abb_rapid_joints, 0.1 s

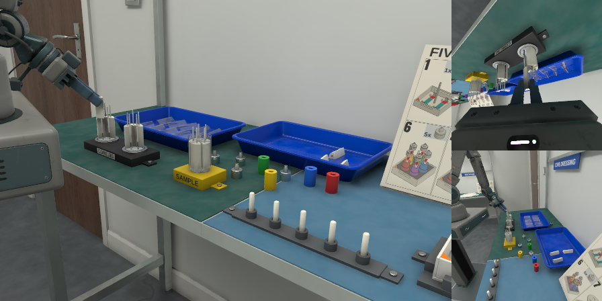R joints -76 32 -8 144 87 -41 -4, 323 235 124, 69 -17 -70, 26 96 3, 11. Torso joints 572. Base. Camera 71 -678 304, 53 79 -31, 83 -56 2
MoveAbsJ [-76.0,31.6,-8.2,144.4,87.1,-41.0,-3.5], vmax, fine, tool0;
g_MoveTo 11.3;
Set_torso [571.7];
Set_base [0.0,0.0,0.0];

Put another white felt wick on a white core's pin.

MoveAbsJ [-75.9,32.3,-8.2,144.4,86.2,-41.0,-2.5], vmax, fine, tool0;
g_MoveTo 10.0;
Set_base [-0.2,0.0,0.0];
